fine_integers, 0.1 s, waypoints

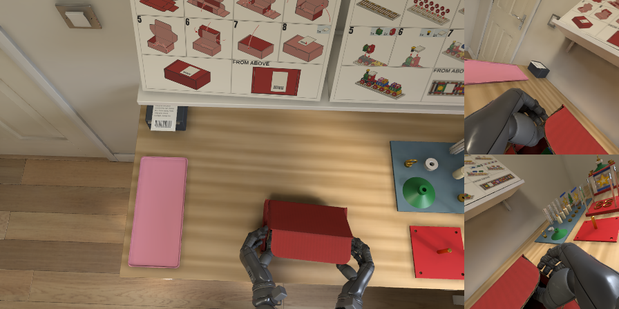R 525 -70 121, 81 45 -38, 49 -87 0, 28, tips 15 27 124, 21 71 124, 4 68 125, -12 66 122, -27 67 109. L 523 136 120, 86 -34 -37, -37 -93 0, 1, tips 14 -39 124, 21 -56 126, 4 -54 126, -12 -54 121, -27 -52 109. Base. Camera 369 202 1163, 33 6 -94, 16 -99 -1
52539,-6976,12099,-23200,-6076,-15608,2788,1491,2686,12388,2104,7104,12394,381,6843,12495,-1225,6640,12155,-2715,6713,10917,52299,13608,12038,23960,-4537,16265,81,1414,-3947,12406,2126,-5611,12561,386,-5445,12640,-1246,-5382,12086,-2722,-5224,10854,0,0,0

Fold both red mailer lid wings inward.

47479,-7842,12933,-23178,-6214,-15522,3759,1512,2140,12385,2145,7261,12479,380,7297,12495,-1226,7345,12154,-2713,7510,10917,52251,13349,11973,23924,-4640,16131,117,1553,-4936,12101,2060,-4799,12283,484,-4572,12253,-1212,-5284,12026,-2707,-5140,10853,-7,2,-5
